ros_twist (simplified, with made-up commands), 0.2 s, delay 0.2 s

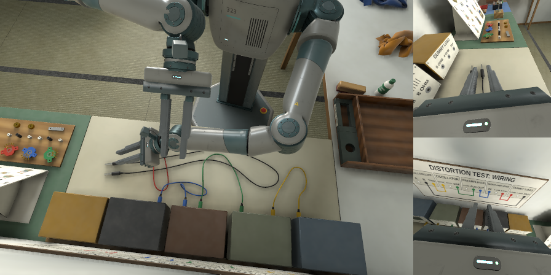R 705 -42 435, 80 16 -58, 19 -98 0, 28. L 664 -311 58, 33 -80 -50, -92 -39 0, 28. Camera 865 76 925, -39 -12 -91, -30 95 1

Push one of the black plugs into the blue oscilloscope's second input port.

right_twist: {linear: {x: 0.000, y: 0.000, z: 0.000}, angular: {x: 0.00, y: 0.00, z: 0.00}}
right_gripper: {position: 0.028}
left_twist: {linear: {x: 0.031, y: -0.048, z: -0.056}, angular: {x: 0.00, y: 0.00, z: 0.00}}
left_gripper: {position: 0.028}
